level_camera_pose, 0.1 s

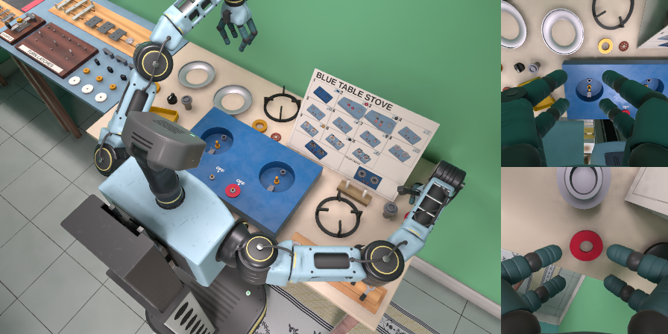R 471 1073 491, -2 100 0, 23 1 97, 40, tips 19 -28 112, 19 28 113, -19 28 113, -19 -28 112. L -61 765 923, 0 100 0, 80 0 -60, 36, tips 19 26 131, 19 -26 131, -19 -26 131, -19 26 131. Base. Camera 1120, -3 85 53, 100 3 0
R618768373498600500523501597040t500500500i500500500m500500500r500500500 L485691481500600500580500440036t500500500i500500500m500500500r500500500 B500500500

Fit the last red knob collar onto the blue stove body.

R619773373500600500523500597040r500499500 Li500499500m500499500
